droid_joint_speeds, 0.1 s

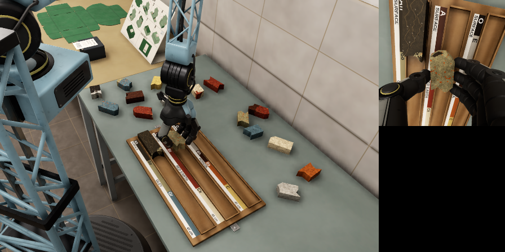R joints 41 55 -10 135 -44 -13 29, 316 -310 89, 2 1 -100, 84 -55 1, 40, tips 0 -32 176, 30 30 178, 0 31 178, -30 28 177. Torso joints 780. Base. Camera -418 -575 889, 70 21 -69, 33 -94 4

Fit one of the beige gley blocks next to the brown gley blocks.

[-0.01, 0.15, -0.30, 0.27, 0.11, -0.43, -0.08, 0.84, 0.000, 0.000, 0.000, 0.000, 0.000, 0.000, 0.000, 0.000, 0.000, 0.000, 0.000, 0.000, -0.003, 0.000, 0.000, 0.00]
